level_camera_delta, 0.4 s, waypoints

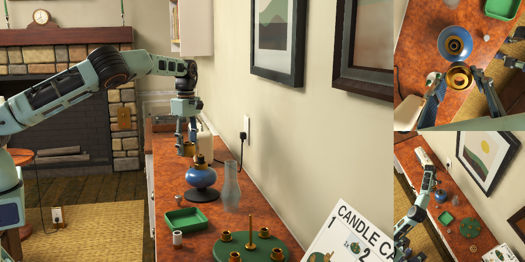R -45 376 1277, -1 100 -1, -65 -1 -76, 58. Camera 542, -1 24 97, 100 3 0

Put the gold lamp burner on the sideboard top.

R479534519500604500488
